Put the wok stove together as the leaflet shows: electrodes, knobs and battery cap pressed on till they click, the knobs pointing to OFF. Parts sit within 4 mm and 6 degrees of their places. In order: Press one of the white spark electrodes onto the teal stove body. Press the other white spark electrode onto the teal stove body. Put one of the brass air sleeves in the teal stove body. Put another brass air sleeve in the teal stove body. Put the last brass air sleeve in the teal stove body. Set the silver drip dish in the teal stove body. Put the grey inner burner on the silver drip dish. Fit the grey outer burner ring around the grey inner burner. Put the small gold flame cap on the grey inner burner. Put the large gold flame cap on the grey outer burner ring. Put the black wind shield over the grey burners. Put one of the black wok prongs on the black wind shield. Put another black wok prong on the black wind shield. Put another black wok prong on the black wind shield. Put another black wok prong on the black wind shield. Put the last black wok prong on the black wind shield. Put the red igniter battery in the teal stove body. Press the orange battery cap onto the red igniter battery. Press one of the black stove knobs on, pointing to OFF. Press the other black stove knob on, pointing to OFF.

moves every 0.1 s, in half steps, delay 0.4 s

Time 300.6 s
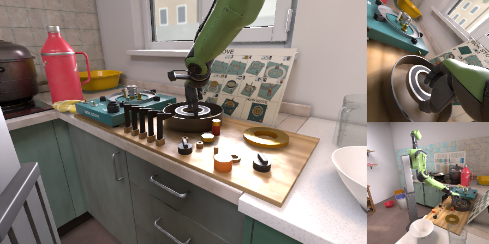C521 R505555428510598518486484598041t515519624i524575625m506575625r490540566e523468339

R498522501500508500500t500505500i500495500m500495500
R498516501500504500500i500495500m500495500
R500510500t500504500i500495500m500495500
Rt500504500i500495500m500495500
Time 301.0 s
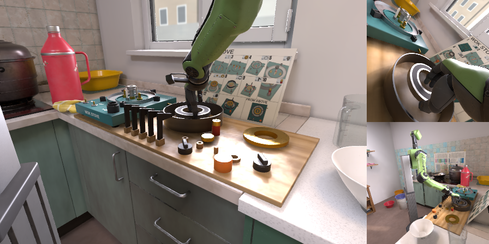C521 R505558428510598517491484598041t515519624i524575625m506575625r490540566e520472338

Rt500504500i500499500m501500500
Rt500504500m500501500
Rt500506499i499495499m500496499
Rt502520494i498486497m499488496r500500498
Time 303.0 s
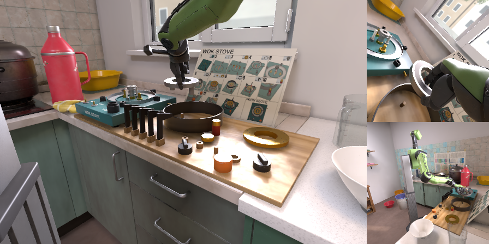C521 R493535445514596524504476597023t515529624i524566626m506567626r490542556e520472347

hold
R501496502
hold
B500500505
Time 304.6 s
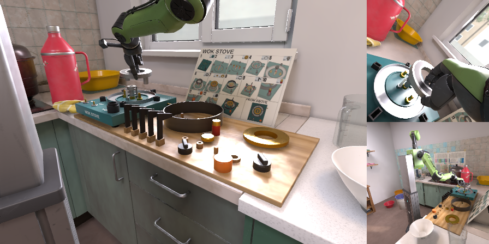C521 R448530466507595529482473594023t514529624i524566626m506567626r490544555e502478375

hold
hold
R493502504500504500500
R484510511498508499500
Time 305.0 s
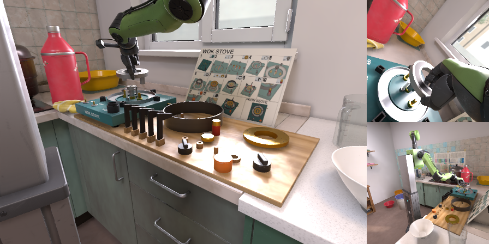C521 R447530467506595529481473594023t514529624i524566626m505567626r490544555e500478378

R477520521495514497500
R472528527491516498500
R477524521491512498500
R487514514493508498500
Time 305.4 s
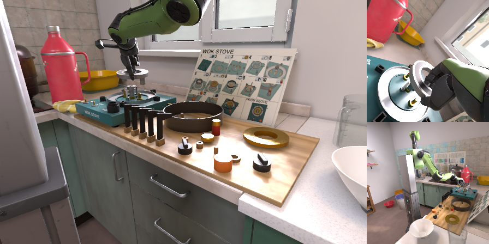C521 R446532467507596528483474595023t514529624i524566626m505567626r490544555e499479377

R497504505
hold
hold
hold
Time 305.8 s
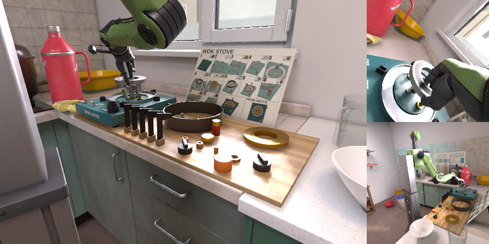C521 R441538471511597520491481598023t514529624i524566626m505567626r490544555e485491379

hold
R501496502
hold
R501500502500502500500
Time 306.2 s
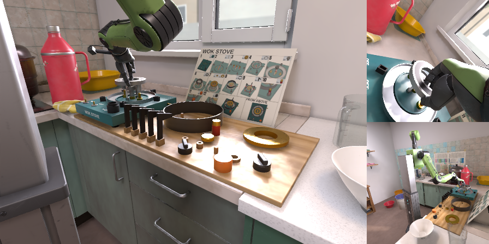C521 R441538472511598519492482598023t514529624i524566626m505567626r490544555e483492379

R501504502
R501508502
R501512502500500500500
R502518501
R504522501500500500500
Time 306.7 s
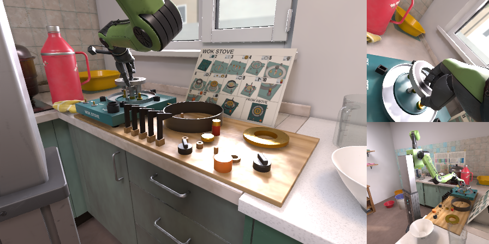C521 R441539472512598518493482598023t514529624i524566626m505567626r490544555e482492380

R509526502498500501500
R511526503
hold
Ri497482493m500483492
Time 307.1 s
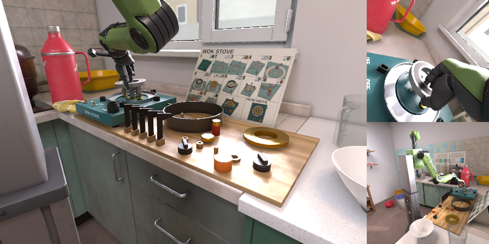C521 R440541472511598518492483598022t514528624i524565626m505566625r490544555e480493380

hold
hold
Rt503532488i497486495m501487495
R514512504t502526491i497489496m501490496
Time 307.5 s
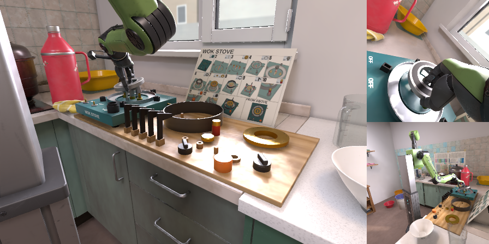C521 R439543472510598518492483598022t515526624i524563625m505564624r490544555e479494379

R514508504500502500500t501523493i498491497m500492497
R512504505t500520495i499492498m499493499
R511502503t499518496i500494499m499494499
R509500504502500499500t499516496m500494499
R509498502t499515496i499494498
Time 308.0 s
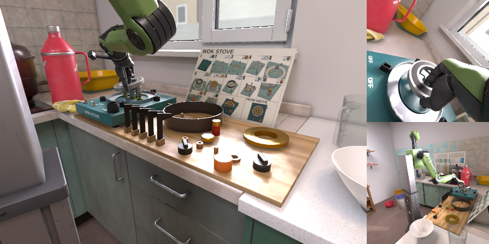C521 R440543472510598518492483598023t516526624i523563625m507564624r490544555e480494379

R509494502t499514497m499494498
Rt498513497
Rt498512497
R504502501
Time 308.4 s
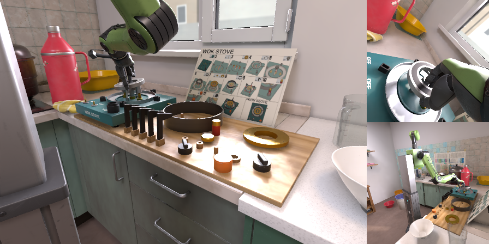C521 R440542472510598518492482598024t516526624i523565626m507566625r490544555e481493379

R504504501i500494498
R502508499
R502510499
R502510501500500500500t501511498
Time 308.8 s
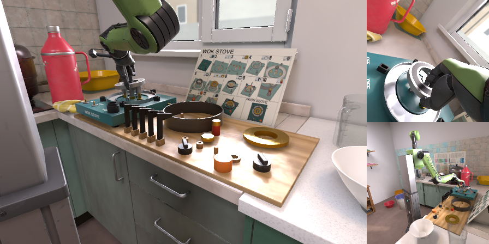C521 R440542472510598518493483598024t515527624i523565625m507567626r490544555e481493379

R504514501
R504516501
R504518501
R504516501
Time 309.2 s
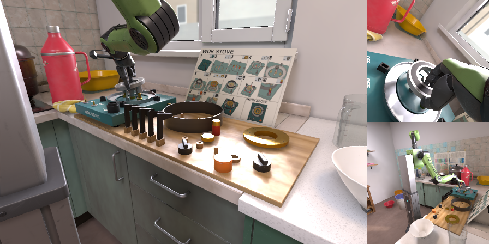C521 R441542472510598518492482598024t514526624i523565625m507566625r490544555e481493379

hold
R502506499500502500500
Rt501509498i499494499m500494498
Rt500503499i499494499m500495498
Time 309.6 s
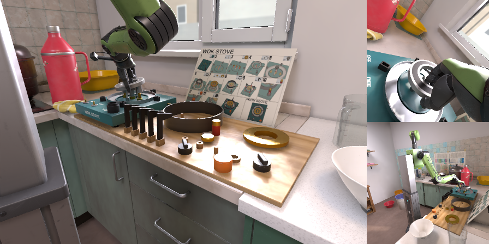C521 R441544473510598518492483598024t514526624i523564625m507566625r490544555e480493379

Rt501504499i500495499m500496499
R500496500t501504499
R500494500t501505499i500495499
R498492501m499496499
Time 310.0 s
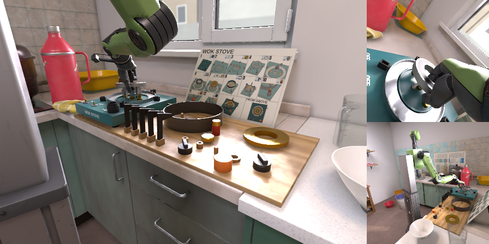C521 R441546473509598517493483598011t515536623i523562625m507562624r490544555e480494379

R498492499i499494499
R499494498t500506499
Rt500506498m500496498
hold
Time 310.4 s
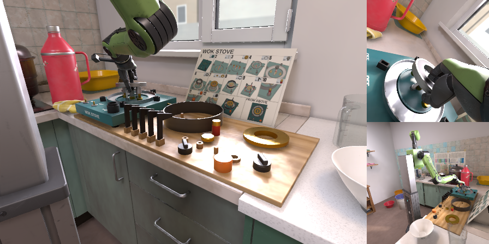C521 R441545473509598518493483598010t516536623i524561625m507561624r490544555e480494379

hold
R499496496t501514495i499489497m499492497r500499501
R498496494t503526488i498483493m499486493r500499502
R500498492t504530485i497481492m499484492r500499501
R500500494t503528486i496480492m499484492
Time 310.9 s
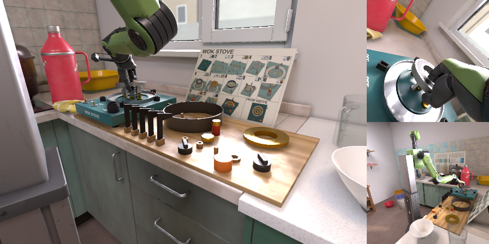C521 R441545474510598518493483598010t515536623i523561625m506561625r490544555e480494379

R498498494t502524488m499487494
Rt502521490i497481492m499490495r500501499
hold
hold
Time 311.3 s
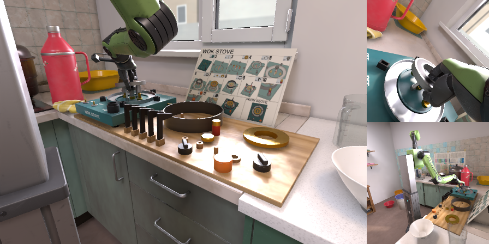C521 R441546473510598517493483598000t516543620i524559624m506555622r490543557e480494379

R499496498
hold
R499496496
hold
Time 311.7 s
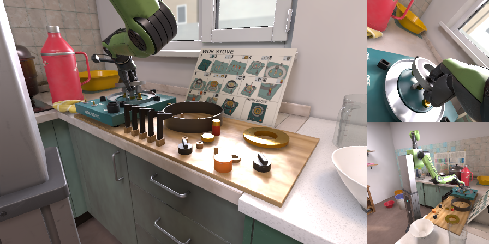C521 R441546473509598517493483598000t515543620i522558624m506554622r490543556e480494379

R499496498
hold
hold
hold
Rt502521490i498482493m500491496
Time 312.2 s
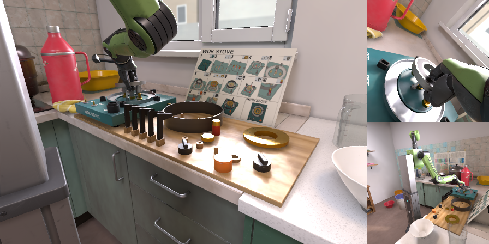C521 R441546473509598517493483598000t515543620i522558624m506554622r490544556e480494379

R497498497500500500500t501510496i499491497m500496498
R496496493t499500500i499500500m499500500
Rt500499500i499501500m499502500
Rt500498500i500502500m500502500
R498494494
Rt500499500
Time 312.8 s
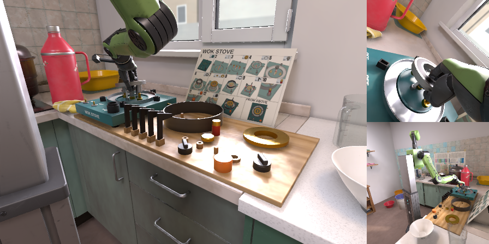C521 R442546473509598517493483598000t515543620i523558624m506554622r490544556e480494379

R499496498m500500499
Ri500498499m500499499
Rt500498500i500500499m499501499
Rm499501499
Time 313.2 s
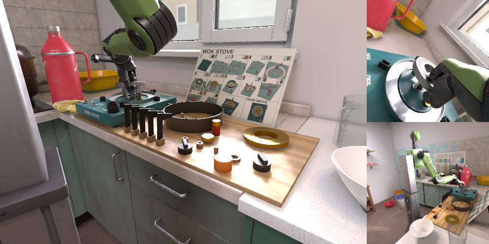C521 R441546473509598517493483598005t515540621i523562624m506558623r490544556e480494379

Ri499501500
Ri499500500m500499499
Rt500494502i500504501m500505500r500498504
R501496498t500491503i501506501m501507501r500499505
Rt500491503m501508502r500499505
Rt500493502i501501501m501506502r500499505
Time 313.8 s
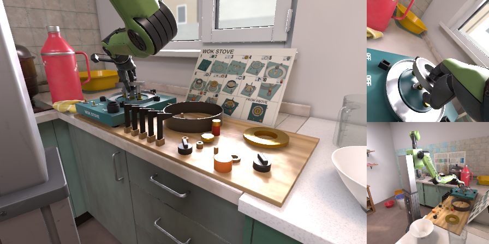C521 R441546473509598517493483598008t515538621i523563624m505560623r490544556e480494379

Rt500495501i501500501r500499504
Rm500500501r500499504
Rt500496500i500502500m500501500
R499500498
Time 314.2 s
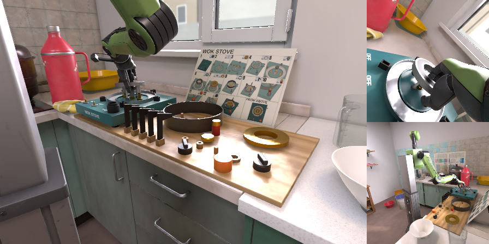C521 R441545472509598517493483598023t515530623i523569625m506567624r490542561e480494379

Rm500502500
Rm500501500
hold
hold
